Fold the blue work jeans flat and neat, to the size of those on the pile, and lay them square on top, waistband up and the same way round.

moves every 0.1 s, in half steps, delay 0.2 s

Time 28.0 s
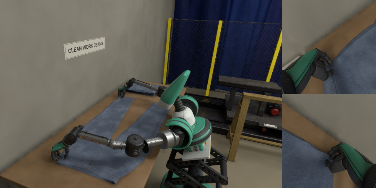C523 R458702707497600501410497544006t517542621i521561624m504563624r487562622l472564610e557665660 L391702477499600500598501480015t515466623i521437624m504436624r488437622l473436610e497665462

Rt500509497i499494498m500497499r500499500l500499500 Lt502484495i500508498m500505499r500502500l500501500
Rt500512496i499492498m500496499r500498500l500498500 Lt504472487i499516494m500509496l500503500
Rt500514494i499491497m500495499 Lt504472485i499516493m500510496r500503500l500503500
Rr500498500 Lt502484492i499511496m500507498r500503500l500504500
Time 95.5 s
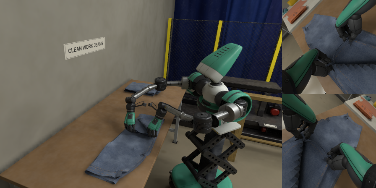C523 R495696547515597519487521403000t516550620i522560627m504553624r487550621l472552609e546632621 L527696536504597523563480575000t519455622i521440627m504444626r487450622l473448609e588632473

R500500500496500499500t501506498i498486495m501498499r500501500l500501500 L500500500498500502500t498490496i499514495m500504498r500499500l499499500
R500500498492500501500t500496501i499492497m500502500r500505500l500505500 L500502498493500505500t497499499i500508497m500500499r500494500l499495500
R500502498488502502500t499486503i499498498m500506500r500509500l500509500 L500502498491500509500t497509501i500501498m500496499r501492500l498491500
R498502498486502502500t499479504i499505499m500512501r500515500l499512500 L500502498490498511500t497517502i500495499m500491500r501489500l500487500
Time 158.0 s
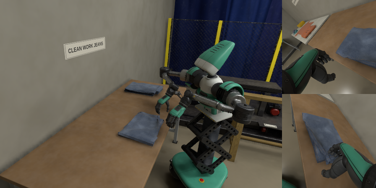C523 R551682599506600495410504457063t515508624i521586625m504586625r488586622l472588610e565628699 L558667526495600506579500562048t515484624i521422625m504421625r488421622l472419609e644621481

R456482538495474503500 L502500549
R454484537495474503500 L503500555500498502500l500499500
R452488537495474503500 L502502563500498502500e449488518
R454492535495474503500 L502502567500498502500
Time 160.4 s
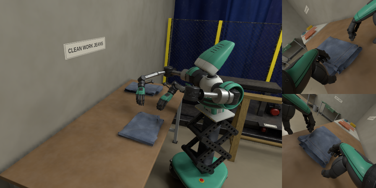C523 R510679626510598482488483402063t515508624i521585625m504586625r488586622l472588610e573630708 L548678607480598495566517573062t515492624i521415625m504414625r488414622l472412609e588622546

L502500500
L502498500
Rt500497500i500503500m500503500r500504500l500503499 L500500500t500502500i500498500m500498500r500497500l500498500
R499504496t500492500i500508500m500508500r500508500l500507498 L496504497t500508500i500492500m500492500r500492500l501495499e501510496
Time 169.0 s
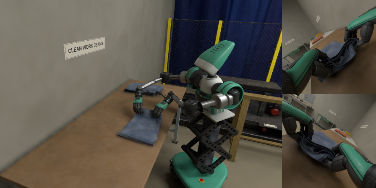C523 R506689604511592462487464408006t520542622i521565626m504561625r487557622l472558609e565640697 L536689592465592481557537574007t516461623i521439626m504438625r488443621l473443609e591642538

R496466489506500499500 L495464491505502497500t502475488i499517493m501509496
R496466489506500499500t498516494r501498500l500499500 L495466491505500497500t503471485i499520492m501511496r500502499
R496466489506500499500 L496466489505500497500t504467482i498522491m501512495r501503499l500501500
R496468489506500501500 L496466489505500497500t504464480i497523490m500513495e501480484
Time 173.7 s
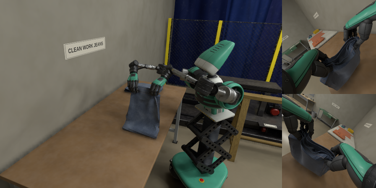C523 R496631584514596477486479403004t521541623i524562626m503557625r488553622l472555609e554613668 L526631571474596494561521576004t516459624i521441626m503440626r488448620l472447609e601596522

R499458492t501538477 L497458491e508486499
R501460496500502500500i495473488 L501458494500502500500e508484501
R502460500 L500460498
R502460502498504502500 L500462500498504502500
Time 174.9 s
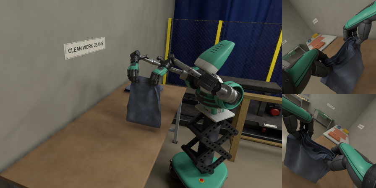C523 R496612583510596474479476405004t520542623i521563627m503557625r488552621l473553609e555605665 L525612568472596494566523571004t516459624i521441626m503440626r488448619l472447609e605590522

hold
hold
hold
hold
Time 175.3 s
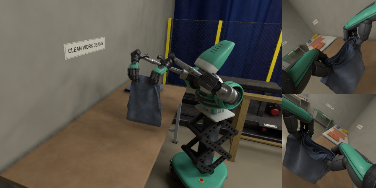C523 R496611584510596473479476405004t520542623i521563627m504557626r488552621l473553609e555605665 L525611568472596494566524571004t516459624i521440626m503440626r488448619l472447609e605589522

hold
hold
hold
hold
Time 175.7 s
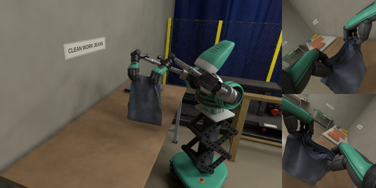C523 R496611584510596473479476405004t520542623i521563627m504557626r488552621l473553609e555605665 L525611568472596494566524571004t516459624i521440626m503440626r488448619l472447609e605590522

hold
hold
hold
hold
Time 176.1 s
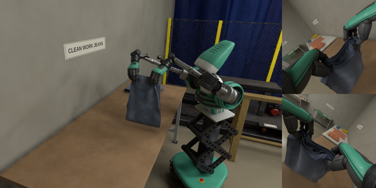C523 R496611584510596473479476405004t520542623i521563627m504557626r488552621l473553609e555605665 L525611568472596494566524571004t516459624i521440626m503440626r488448619l472447609e605590522

hold
hold
hold
hold
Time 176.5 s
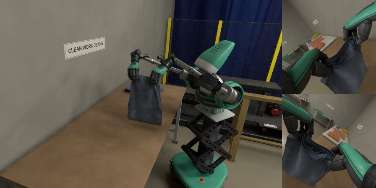C523 R496611584510596473479476405004t520542623i521563627m504557626r488552621l473553609e555605665 L525611568472596494566524571004t516459624i521440626m503440626r488448619l472447609e605590522

hold
hold
hold
hold
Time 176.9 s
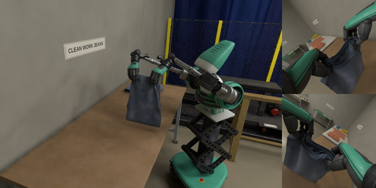C523 R496611584510596473479476405004t520542623i521563627m504557626r488552621l473553609e555605665 L525611568472596494566524571004t516459624i521440626m503440626r488448619l472447609e605590522

hold
hold
hold
hold
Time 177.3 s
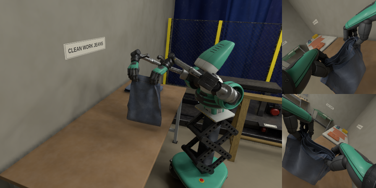C523 R496611584510596473479476405004t520542623i521563627m504557626r488552621l473553609e555605665 L525611568472596494566524571004t516459624i521440626m503440626r488448619l472447609e605590522

hold
hold
hold
hold
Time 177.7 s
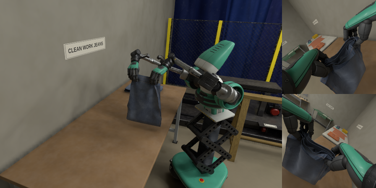C523 R496611584510596473479476405004t520542623i521563627m504557626r488552621l473553609e555605665 L525611568472596494566524571004t516459624i521440626m503440626r488448619l472447609e605590522

hold
R504496503498504502500 L502494498498504502500
R506494503496508501500 L503494494496508501500
R508492503496510501500 L501492492495510503500
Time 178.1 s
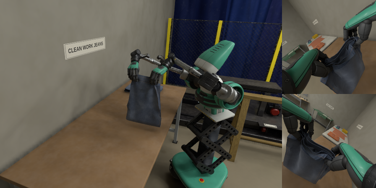C523 R496611584509596472478475406004t520542623i521563627m504557626r488552621l473553609e555605666 L525611568472596493568525569004t516459624i521440626m503440626r488448619l472447609e605590522

R508492501495512503500 L502492490493512503500
R508492501493514505500 L500492488493514503500
R510492502493516505500i498471487 L500490486493516505500e518496477
R512490504491518505500e513496545 L498490486493518507500
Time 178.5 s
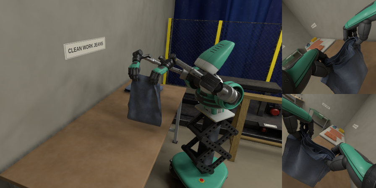C523 R497610584505595469471472408004t520542623i521563627m504557626r488552621l473553609e556606672 L525610566470595492572528563004t516459624i521440626m503440626r488448619l472447609e607590518

R512488502491520507500r500499500 L499488484491520507500
R514488502491520507500 L499488482491520507500
R514488500491520509500 L499486484491522507500
R514490502491522509500 L497488483493522509500
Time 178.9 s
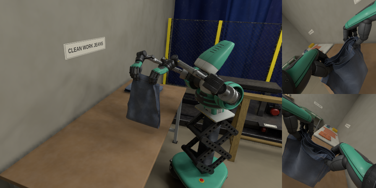C523 R499609584497593463461465415004t519542623i522563627m505558626r488552622l473553609e559605681 L523609563464593491578535552004t517459624i521440626m503440626r488448619l472447609e611591512

R514488500493524509500 L497488483493522509500
R516488501493524509500 L497490481493522509500
R516488499493522509500 L497488481493524509500
R516490499493522509500 L497488481492524511500
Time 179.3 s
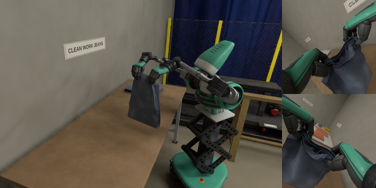C523 R501607584485590460450458424004t519542623i522563627m505558626r488552622l473553609e563604688 L522607559458590492583542537004t517459624i521440626m503441626r488449619l472447609e615593506

R516488499493520509500 L497488483492522511500e527510470
R517488497493520509500 L496490485494520509500t504462477
R516488499494520509500 L496488487494520509500
R514492498494520509500 L496490487494518509500
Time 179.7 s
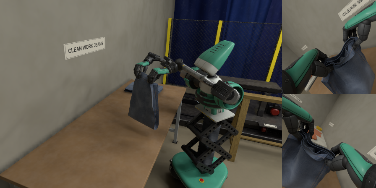C523 R503605583473587458443451434004t519542623i523563627m505558626r488552622l473553609e566602692 L520605555451587495584549521004t518459624i521440626m503441626r488449619l472447609e620596500

R515492496496518510500 L496490487496518510500m502513494
R513492496497514508500e508484501 L496492489497516508500
R513492496497512508500 L498492489497514508500
R510492500497512506500 L499492494497510506500
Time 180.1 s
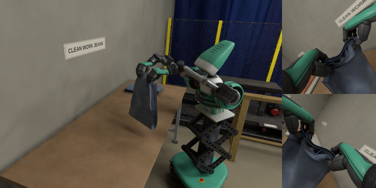C523 R505604582463584460438445443004t518542623i523563627m505558627r488552622l473553609e567599693 L519604553445584498583555509003t519459624i521440626m503442626r488449619l472447609e623599496

R508494499497510504500 L501494496499508506500i498527488
Rt502534481i497473489m500487493 L500494498
R504496501500502502500t503537477i497471487m500486492
Lt502461477
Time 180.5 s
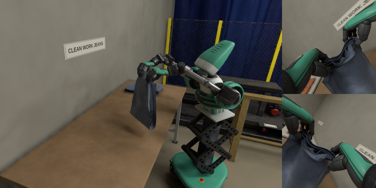C523 R506603582458582461436443448004t518542623i522563627m504559627r488552622l473553609e568598693 L518603551443582501582557504003t520459624i523440627m504442626r488449619l472447609e625601494

Rt504537478
hold
R502498500
Lm501513493 B500498498
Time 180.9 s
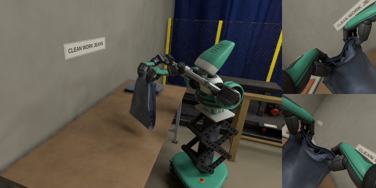C523 R506603582458582461437443448004t517543623i521563627m503559626r488552622l473553609e568598693 L518603551442582501582558504003t520459624i523440627m504441626r488449619l472447609e625601494

B499493493
B497486485
R501496508 B494479476
B493472468
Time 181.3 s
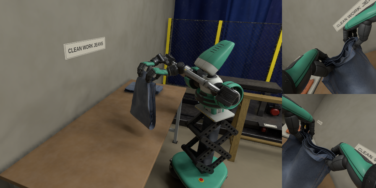C523 R506603586457582462436443449004t517543623i521563627m503559626r488552622l473553609e569598697 L517603556442582502582558503003t520459624i523440627m504441626r488449619l472447609e622601497

B491465460
B490459454
Rm502485493 B488453448
B487449443
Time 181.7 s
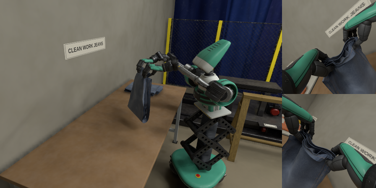C523 R503603623453582468430443458004t516543623i521563627m503559626r488552622l473553609e578598720 L510603591443582509581557492003t520459624i523440627m504442626r488449619l472447609e609601515

B485446438
B484444436
B484442434
B484441434
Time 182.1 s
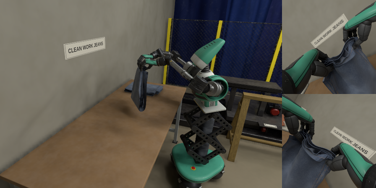C523 R506603667448582475424443469004t516543623i521563627m503559627r488552622l473553609e597598754 L508603634445582518579557480003t521459624i523440627m504442626r488449619l472447609e593601547

B484442434
B484443436
B485446439
B486449443
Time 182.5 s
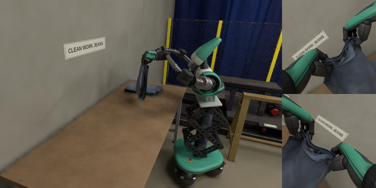C523 R518603719445582485420443484004t515543623i521563627m503559627r488552622l473553609e625598788 L514603686450582527574557465003t521459624i523440627m504442625r488449619l472447609e582601585

B488454448
B490459454
B492466461
B493472468
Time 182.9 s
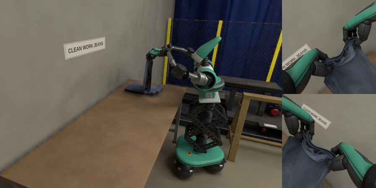C523 R536603758443582493418442496004t515543623i521563627m503559627r488552622l473553609e651598810 L527603727454582534568557455003t521459624i523440627m504443625r488449619l472447609e578601616

B495479476
B497486485
hold
B505498499
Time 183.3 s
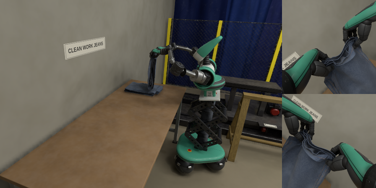C523 R547603777442582498418442502003t515543623i521563627m503559627r487552622l473553609e665598820 L536603746457582538565557450002t522459624i523440627m504443625r488449619l472447609e578601632

B513499500
L496498497500502500500 B522497500
B527496501
B529495501
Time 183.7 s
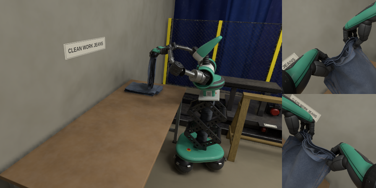C523 R543603777442582498418442502003t515543623i521563627m503559627r487552622l473553609e661598822 L532603747457582538564558450002t522459624i523440627m504443625r488449619l472447609e574601634

B526496501
B519497500
hold
hold
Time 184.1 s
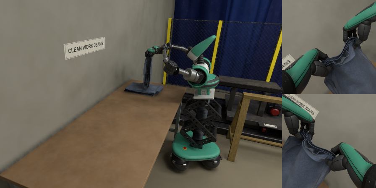C523 R532604784443582498418443502003t515543623i521563627m503559627r487552622l473553609e652598828 L521604753457582538565557449002t522459624i523440627m504443625r488449619l472447609e565601639

hold
hold
L500500502
hold
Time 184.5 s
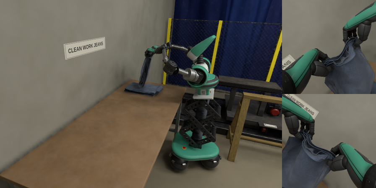C523 R533603783442582498418442502003t515543623i521562627m503559627r487552622l473553609e652598828 L522602753457582538564558449002t522459624i523440627m504443625r488449619l472447609e565601640

hold
hold
hold
hold
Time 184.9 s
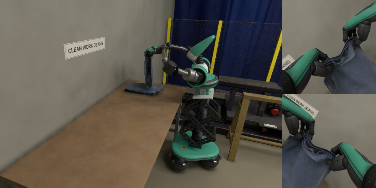C523 R533603784443582498418443502003t515543623i521563627m503559627r487552622l473553609e652598828 L522603753457582538564557449002t522459624i523440627m504443625r488449619l472447609e565601640

hold
hold
L502498498
hold
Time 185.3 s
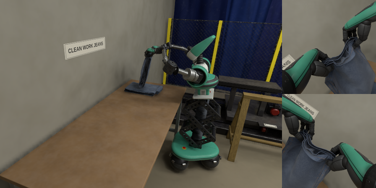C523 R533603784443582498418443502003t515543623i521562627m503559627r487552622l473553609e652598828 L522603753457582538564557449002t522459624i523440627m504443625r488449619l472447609e565601640

hold
hold
hold
hold
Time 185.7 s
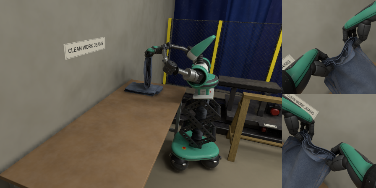C523 R533603784443582498418443502003t515543623i521563627m503559627r487552622l473553609e652598828 L522603753457582538564557449002t522459624i523440627m504443625r488449619l472447609e565601640

hold
hold
hold
hold
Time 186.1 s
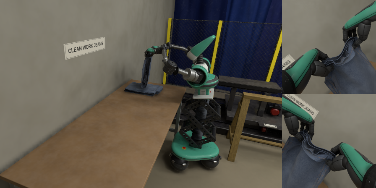C523 R533603784443582498418443502003t515543623i521562627m503559627r487552622l473553609e652598828 L522603753457582538564557449002t522459624i523440627m504443625r488449619l472447609e565601640

hold
hold
hold
hold
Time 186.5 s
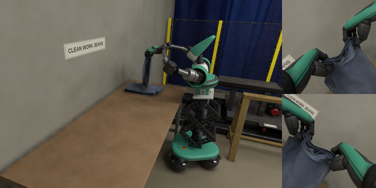C523 R533603784443582498418443502003t515543623i521563627m503559627r487552622l473553609e652598828 L522603753457582538564557449002t522459624i523440627m504443625r488449619l472447609e565601640

hold
hold
hold
hold
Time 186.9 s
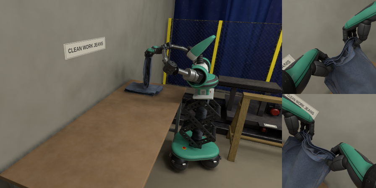C523 R533603784443582498418443502003t515543623i521562627m503559627r487552622l473553609e652598828 L522603753457582538564557449002t522459624i523440627m504443625r488449619l472447609e565601640

hold
hold
hold
hold
